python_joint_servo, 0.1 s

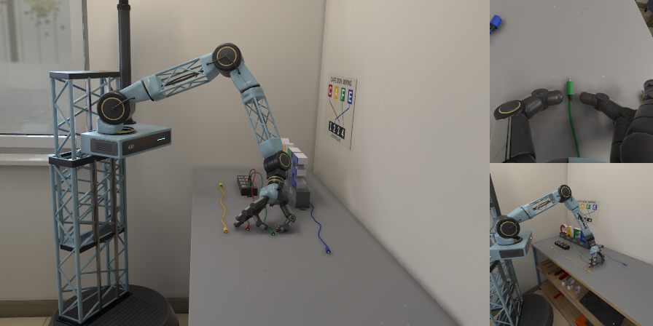R joints -28 61 -21 96 129 -34 33, 789 -41 14, 22 -66 -72, -88 -45 14, 26, tips 0 -26 158, 30 124 157, 0 23 160, -30 125 157. Torso joints 630. Base. Camera 1334 -1477 630, -41 88 -24, 90 43 4
arm.servo_j([-0.481, 1.069, -0.371, 1.683, 2.246, -0.588, 0.577])
arm.gripper.move(0.026)
arm.move_thumb(0.000, -0.026, 0.158)
arm.move_index(0.030, 0.124, 0.157)
arm.move_middle(0.000, 0.023, 0.160)
arm.move_ring(-0.030, 0.125, 0.157)
torso.move(0.630)
base.move(0.000, 0.000, 0.000)

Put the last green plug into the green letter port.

arm.servo_j([-0.480, 1.080, -0.373, 1.681, 2.240, -0.580, 0.586])
arm.move_index(0.030, 0.125, 0.157)
